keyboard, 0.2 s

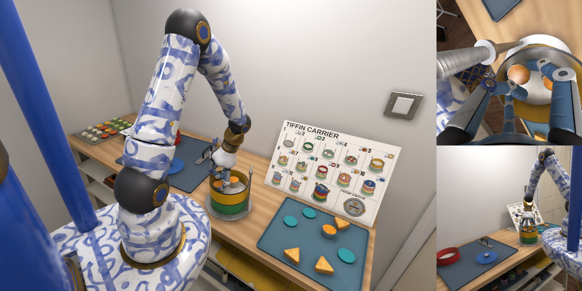R -10 528 660, -32 95 3, 95 32 -5, 54, tips 0 22 114, 36 20 146, -36 21 146. Base. Camera 648, 0 50 87, 100 0 0

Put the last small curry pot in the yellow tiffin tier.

> d9 r40 s2 q1 thumb 0 0 -1
